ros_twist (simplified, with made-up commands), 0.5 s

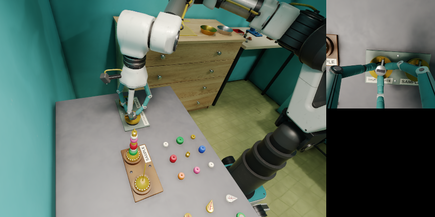R 598 -175 45, 0 -1 -100, -29 -96 1, 20, tips 0 -16 199, 14 9 199, -14 8 199. Base. Camera 662 234 493, -28 -66 -70, -96 25 15

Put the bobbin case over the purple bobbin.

twist: {linear: {x: 0.001, y: 0.001, z: -0.003}, angular: {x: 0.02, y: -0.02, z: 0.00}}
gripper: {position: 0.005}
thumb: {thumb_x: 0.000, thumb_y: 0.000, thumb_z: 0.000}
index: {index_x: 0.000, index_y: -0.002, index_z: 0.000}
middle: {middle_x: 0.000, middle_y: 0.000, middle_z: 0.000}
cmd_vel: {linear: {x: 0.000, y: 0.000}, angular: {z: 0.000}}
